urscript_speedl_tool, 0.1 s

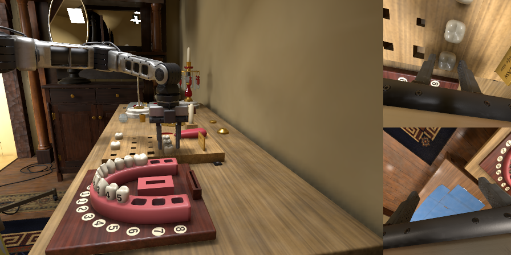R -327 11 202, 0 100 0, 46 0 89, 110. L -66 241 692, 0 100 0, 98 0 18, 42. Base. Camera 298, 0 26 97, 100 -1 0

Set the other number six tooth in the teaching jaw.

speedl(in_tool([0.000, 0.000, 0.000, 0.00, 0.00, 0.00]), a=5) # right
rq_move(0) # right
speedl(in_tool([0.001, -0.004, 0.031, 0.00, 0.00, 0.00]), a=5) # left
rq_move(158) # left
set_base([0.000, 0.000, 0.00])
